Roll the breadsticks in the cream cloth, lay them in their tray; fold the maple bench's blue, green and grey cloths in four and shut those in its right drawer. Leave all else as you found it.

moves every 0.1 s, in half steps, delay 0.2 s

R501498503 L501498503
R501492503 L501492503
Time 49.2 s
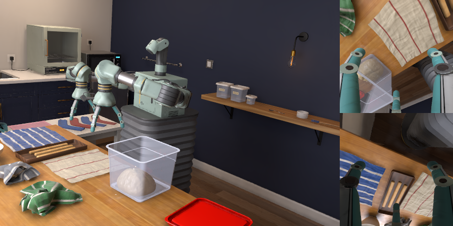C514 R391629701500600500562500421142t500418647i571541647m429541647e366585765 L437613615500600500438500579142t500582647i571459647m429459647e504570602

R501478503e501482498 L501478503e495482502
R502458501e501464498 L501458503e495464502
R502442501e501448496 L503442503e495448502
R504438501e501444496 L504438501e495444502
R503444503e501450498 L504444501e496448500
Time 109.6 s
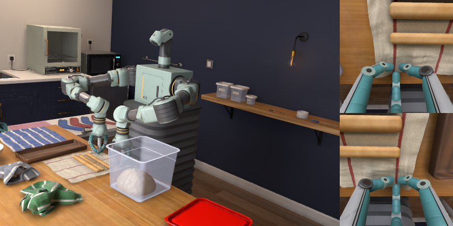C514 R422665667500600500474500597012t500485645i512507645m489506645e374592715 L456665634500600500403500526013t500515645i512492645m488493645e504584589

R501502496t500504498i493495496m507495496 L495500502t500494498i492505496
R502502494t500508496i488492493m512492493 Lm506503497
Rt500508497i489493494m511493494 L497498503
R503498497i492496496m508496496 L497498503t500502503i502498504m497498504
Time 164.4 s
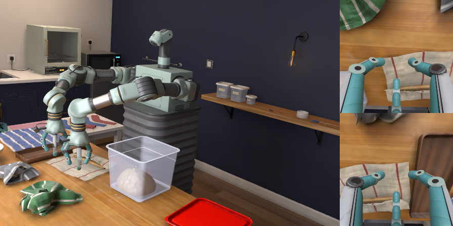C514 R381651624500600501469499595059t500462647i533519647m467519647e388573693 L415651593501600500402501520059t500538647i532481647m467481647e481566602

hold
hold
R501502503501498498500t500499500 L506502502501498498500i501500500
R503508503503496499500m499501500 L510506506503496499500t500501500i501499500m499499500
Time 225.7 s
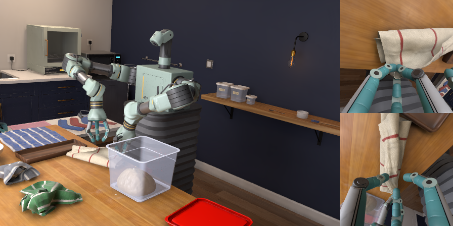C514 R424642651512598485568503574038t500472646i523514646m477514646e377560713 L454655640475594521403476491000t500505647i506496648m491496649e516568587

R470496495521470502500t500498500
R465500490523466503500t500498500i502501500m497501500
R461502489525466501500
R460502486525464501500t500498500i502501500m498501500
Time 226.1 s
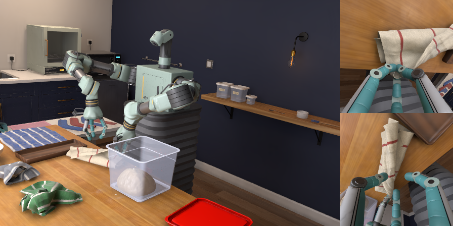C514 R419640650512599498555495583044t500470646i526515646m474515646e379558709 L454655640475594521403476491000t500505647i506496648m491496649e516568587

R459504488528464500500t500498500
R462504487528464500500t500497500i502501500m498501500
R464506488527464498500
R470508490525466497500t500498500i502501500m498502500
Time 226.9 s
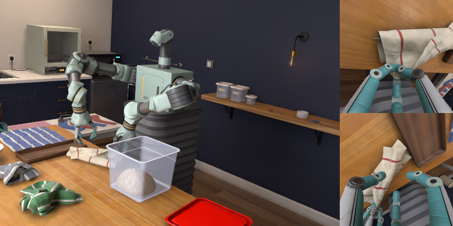C514 R407642647508595530520469593054t500465647i530517646m470518647e391559692 L454655640475594521403476491000t500505647i505496648m490496649e516568587

R491542501520474499500
R493546502518478498500
R495542502513480499500
R497532501509486499500
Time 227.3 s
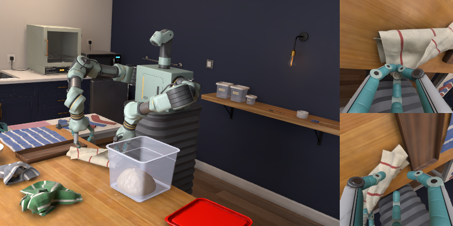C514 R405648646503591542507458591054t500465647i531518647m470518647e397564685 L454655640475594521403476491000t500505647i505496648m490496649e516568587

R499518504
hold
hold
R500498504500500500500
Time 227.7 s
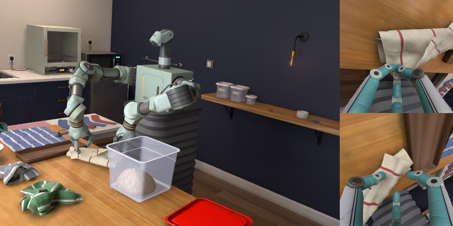C514 R404653646500588547500453588054t500465647i531518647m470518647e400568682 L454655639475594521403476491000t500505647i505496648m490497649e516568587

hold
Lm522510487
hold
hold
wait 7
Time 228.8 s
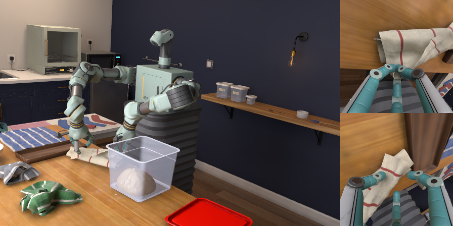C514 R404653646500588547500453588054t500465647i531518647m470518647e400568682 L454655640475594521403476491000t500505647i505495648m490497649e516568587

hold
hold
hold
hold
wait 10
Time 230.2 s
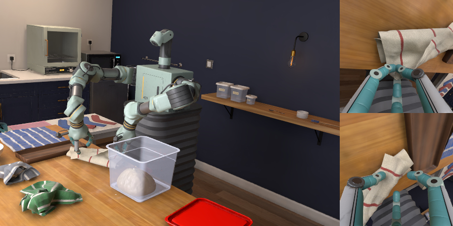C514 R404653646500588547500453588054t500465647i531518647m470518647e400568682 L454655640475594521403476491000t500505647i505495648m490497650e516568587

hold
hold
hold
hold
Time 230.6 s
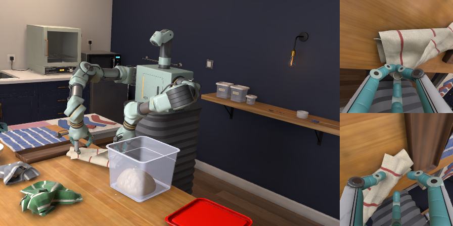C514 R404653646500588547500453588054t500465647i531518647m470518647e400568682 L454655640475594521403476491000t500504647i505495648m490497650e516568587

hold
hold
hold
hold
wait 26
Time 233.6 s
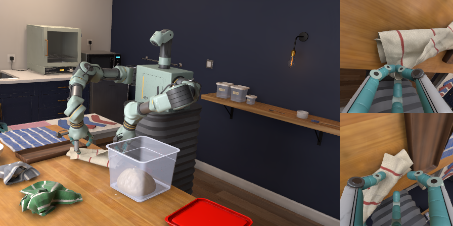C514 R404653646500588547500453588054t500465647i531518647m470518647e400568682 L454655640475594521403476491000t500504646i504494648m490499649e516568587

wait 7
R505492498503496499500t500499500i501501500m499501500
R509486493503492497500t500497500i502501500m498501500
R517480485504488495500m498501500e527510476
R521476480504484495500t500497500i502501500m497501500e527516476
R527474476507482494500e535522471
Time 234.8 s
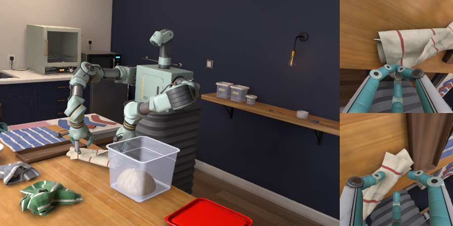C514 R405652645499588548496452587058t500462647i532519647m468519647e402568680 L454655640475594521403476491000t500504646i504494648m490499649e516568587

R530474473507480494500t500498500i502502500m497501500e541524467
R531476471507478494500i502501500e546526465
R533480472507478492500t500498500i502501500m498501500e553524465
R536490474507476492500e556534462
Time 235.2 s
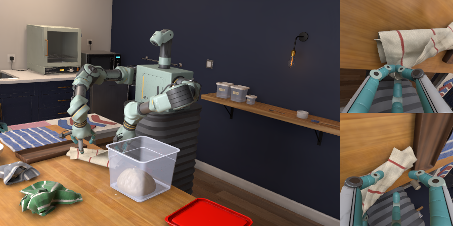C514 R410648640497586551485449585063t500460647i534520647m465520647e407571676 L454655640475594521403476491000t500504646i504494648m490499649e516568587

R543498474507476492500t500498500i502501500m499501500e560540462
R550506477507474492500m499501500e564542463
R553510480507474492500t500498500i502501500m498501500e568542465 Le500504500
R550514488507476492500
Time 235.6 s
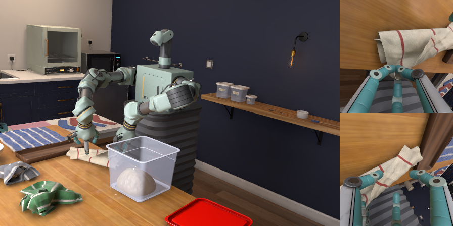C514 R416647635493584554472446579067t500458647i536521646m464521647e416575671 L454655640475594521403476491000t500504646i504494648m490498649e516567587

R545516496505482493500
R532516506
R519518516501494498500
R510516523e485518505
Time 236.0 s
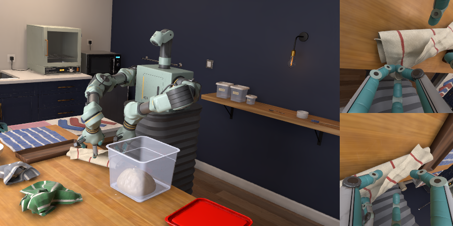C514 R423650633490582556461445574069t500457646i537521646m463521647e423579668 L454655639475594521403476491000t500504646i504494648m489499649e516568587

R504514527e474520511
R501508530
R499504534
R497500535
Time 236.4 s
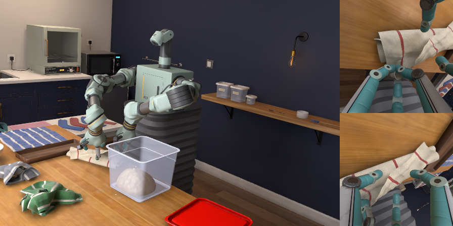C514 R424653637490582557460444573069t500457646i537521646m463521647e419581670 L454655640475594521403476491000t500504646i504494648m489499649e516568587

R496498537
R494496536
R494496536
R493494534
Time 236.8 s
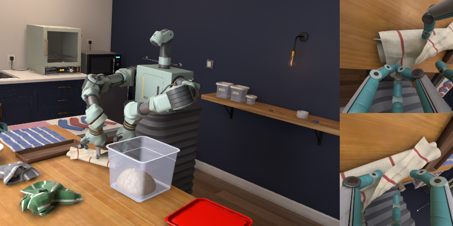C514 R424653642490582556460445573069t500457646i537521646m463521647e412581673 L454655640475594521403476491000t500504646i504494648m489498650e516568587

R494494532
R493494528
R495496524
hold
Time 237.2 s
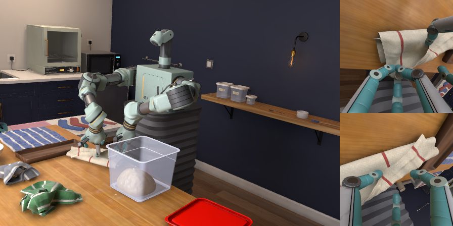C514 R422653646490582556460445573069t500457647i537521646m463521647e407580676 L454655640475594521403476491000t500504646i504494648m489498650e516568587

hold
hold
hold
hold
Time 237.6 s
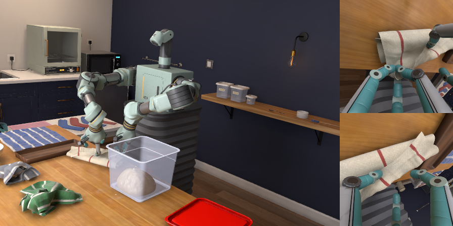C514 R422652648490582556460445573069t500457646i537521646m463521647e405579677 L454655640475594521403476491000t500504646i504494648m489498650e517568587

hold
R498498506
hold
hold
hold
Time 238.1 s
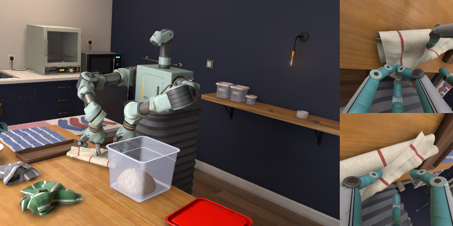C514 R422653648490582557460445573069t500457647i537521646m463521647e405579677 L454655640475594521403476491000t500504646i504494648m489498650e517568587

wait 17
R501494492500504500500
R503492482498506499500
R500488472498510499500
R497486469496514500500t500501500i499499500m501499500
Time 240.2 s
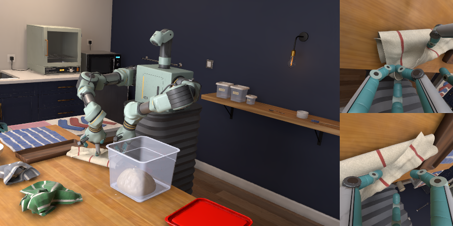C514 R422652647490582557461444573069t500457647i537521646m463521647e406579676 L454655640475594521403476491000t500504646i504494648m489499649e516568587

R491484475496518500500i500500501m501500500
R485482483496522500500i499500500
R481478493495526502500
R477476499493530502500t500501500i498499500m501499500
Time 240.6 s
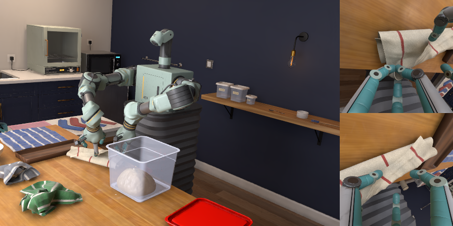C514 R421651642495583556467446577069t500458647i537521647m463521647e409579675 L454655639475594521403476491000t500504646i504494648m489499649e516568587

R475474503493536502500i500499500m501500500
R472474506493540502500i499499500m501499500
R471476508495542502500t500501500
R469478507497544503500
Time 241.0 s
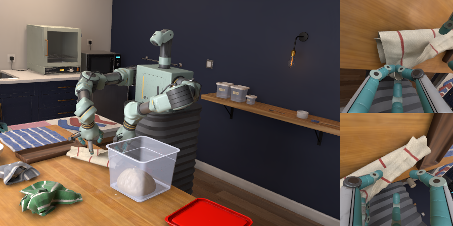C514 R418647641504585553481448584067t500458647i536520647m464521647e404578678 L454655640475594521403476491000t500504646i504494648m489499649e516568587

R470482510497544503500t500501500
R471486508498544506500i499500500m501500500
R470492510498542506500t500501500
R471494508498542506500
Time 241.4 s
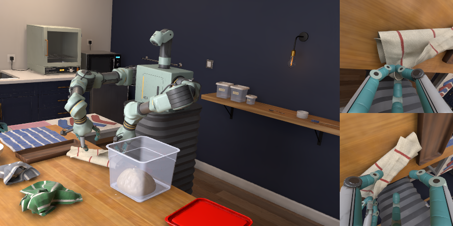C514 R413644641515586549503450587065t500459647i535520647m464520647e398578682 L454655640475594521403476491000t500504646i504494648m489499649e517568587

R468498509500544506500t500501500m501499500
R468498509500546506500i499499500
R468500509502546507500t500501500
R468500509504546506500
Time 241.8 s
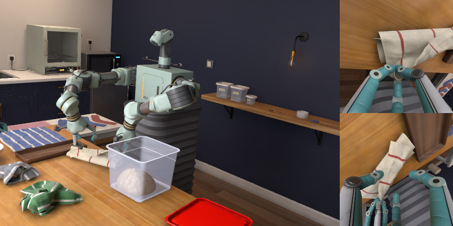C514 R408644642523587544525451584064t500460647i535520647m465520647e394579686 L454655640475594521403476491000t500504646i504494648m489499649e517568586

R468500511504546506500m501500500
R468500511505546504500t500501500i499499500
R470502512505546504500i499500500
R470502512505546504500i499500500m501499500
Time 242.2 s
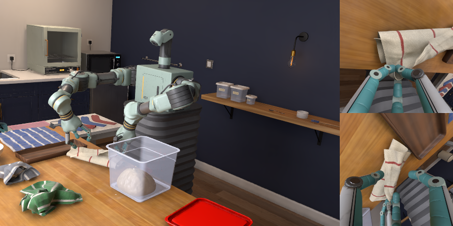C514 R403644642531587538548451573062t500461647i534519647m466520647e390581690 L454655640475594521403476491000t500504646i504494648m489499649e517568586

R471502512506544502500t500501500
R473502513506544502500e484524524
R477506515504544500500
R478510517504546500500
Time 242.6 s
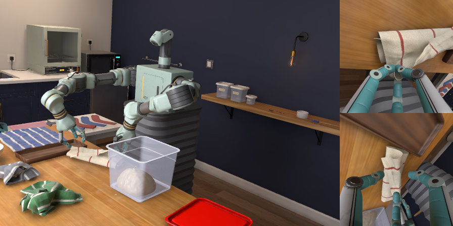C514 R398645643538587532565450557060t500462647i533519647m467519647e386583694 L454655640475594521403476491000t500504646i504494648m489499649e517568586

R480514518503546499500
R480518518501546498500
R481520516499544497500
R483520515499542497500
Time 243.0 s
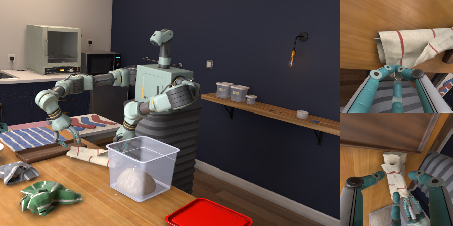C514 R395647645545586523577449538060t500462647i533519647m467519647e382588701 L454655640475594521403476491000t500504646i504494648m489499649e517568586

R486518514500536496500
R489514511501530496500
R494508509
hold
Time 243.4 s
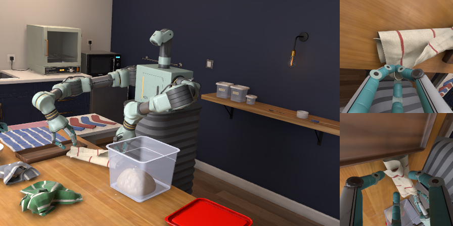C514 R392650646551585512583448520060t500462647i533519647m467519647e378594709 L454655640475594521403476491000t500504646i504494648m489499649e517568586

hold
hold
hold
hold
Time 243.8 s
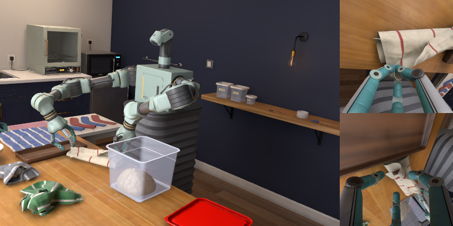C514 R391651647552585510583447515060t500462647i533519647m467519647e378594710 L454655640475594521403476491000t500504646i504494648m489499649e517568586

hold
R504498501
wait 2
R503498510498510499500
R500498515498520499500
R499500525498530499500
R500500528501536498500
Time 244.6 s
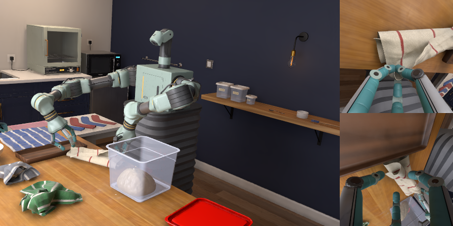C514 R391651647552585509584447513060t500462647i533519647m467519647e377595712 L454655640475594521403476491000t500504646i504494648m489499649e517568586

R501502530501534498500
R505502526501528498500
R512502520499518497500
R519502512
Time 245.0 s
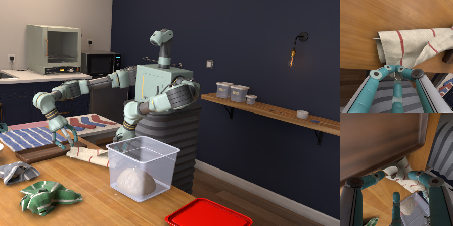C514 R391652651554584499584446498060t500462647i533519647m467519647e373600722 L454655640475594521403476491000t500504646i504494648m489499649e517568586

R528502505
R533502498
R538502496
R541502495
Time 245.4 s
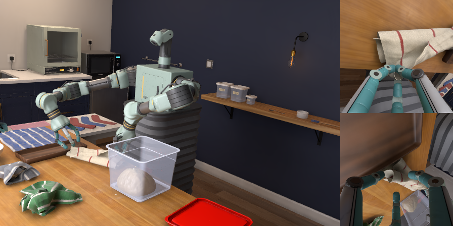C514 R394653652554584495584445493060t500462647i533519647m467519647e373602725 L454655640475594521403476491000t500504646i504494648m489499649e517568586

R542500493
R542498491
R542498491
R542496491
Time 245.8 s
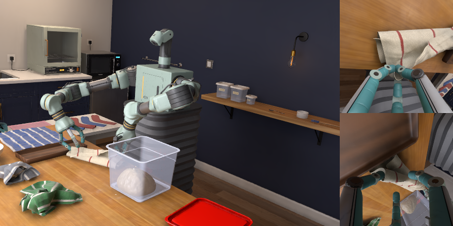C514 R400653651554584495584446493060t500462647i533519647m467519647e374604724 L454655640475594521403476491000t500504646i504494648m489499649e517568586

R539496494
R535496499
R529496507
R524494516
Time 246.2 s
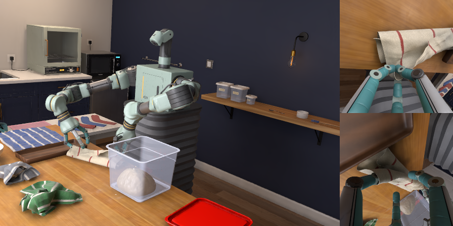C514 R406653649554584495583445493060t500462647i533519647m467519647e375606723 L454655640475594521403476491000t500504646i504494648m489499649e517568586

R520492521
R519490523
R521490523
R521492523
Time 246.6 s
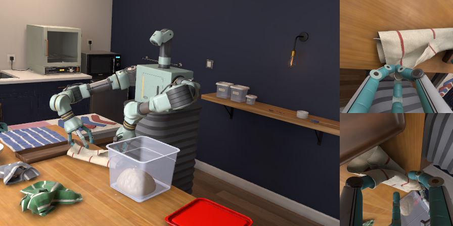C514 R410653651554584495584445493060t500462647i533519647m467519647e374607725 L454655640475594521403476491000t500504646i504494648m489499649e517568586

R521494528 L503498503
R520496532 L503500503498500499500
R520496536 L503502503
R517498539 L504504506496500500500
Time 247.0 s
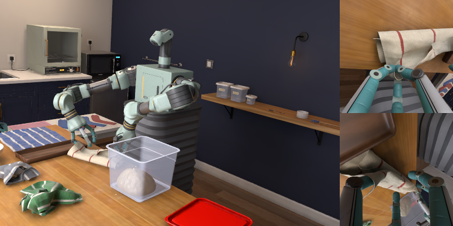C514 R413652655554584495584445493060t500462647i533519647m467519647e374608729 L454655640475594521403476491000t500504646i504494648m489499649e516568586

R517498543 L504504506
R515498543 L503506508496500500500
R517498543501498503500 L504506506496500500500
R520500542 L503508508494500500500
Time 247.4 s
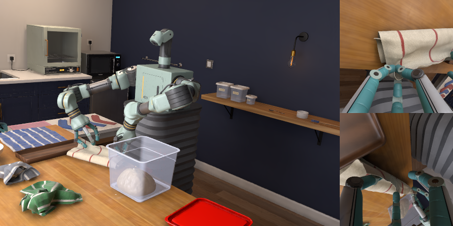C514 R415652661554584495584445493060t500462647i533519647m467519647e373609734 L454656640475595519403476492000t500504646i504494648m489499649e515568587

R520502542502494505500 L506512507491498501500
R522504543502492507500 L505514509488498502500
R521504540501490509500 L505516509488498502500
R519506538500490511500 L505514509488498502500
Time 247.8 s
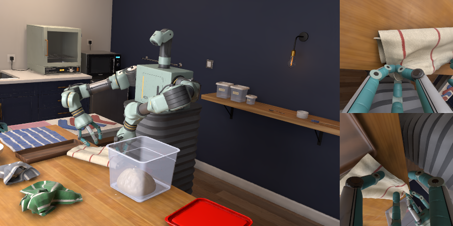C514 R418652668553585497585447494060t500462647i533519647m467519647e372609739 L455657641475596516403476492000t500503646i504494648m489499649e513570587

R517504533501490509500 L503512508488498502500
R514504525502492507500 L504508506
R509500516
R505500509 L503502503497500501500
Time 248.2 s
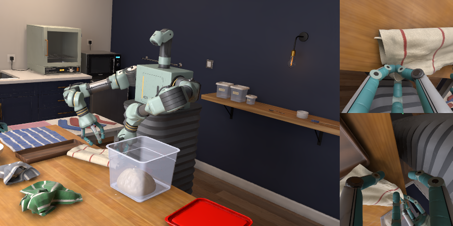C514 R420653674548588499588452499060t500462647i533519647m467519647e371609741 L455660642474596509404475493000t500503646i504494648m489499649e509572588

hold
R504498501499500502500
hold
hold
